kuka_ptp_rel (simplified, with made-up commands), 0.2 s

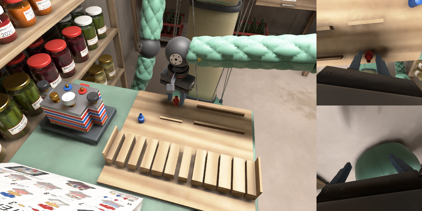R joints 23 -4 126 28 105 47 8, 267 -297 199, -36 34 -87, -87 -46 18, 110. L joints 70 32 -100 115 65 -79 -104, 588 14 873, 0 0 -100, -19 -98 0, 40. Torso joints 816. Base. Camera 1115 158 1441, -62 -25 -74, -37 93 -1

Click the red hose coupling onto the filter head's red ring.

L: PTP_REL {A1 -0.10, A2 -0.04, A3 -0.06, A4 -0.15, A5 0.05, A6 0.06, A7 -0.13}
L: GRIP(0.0)
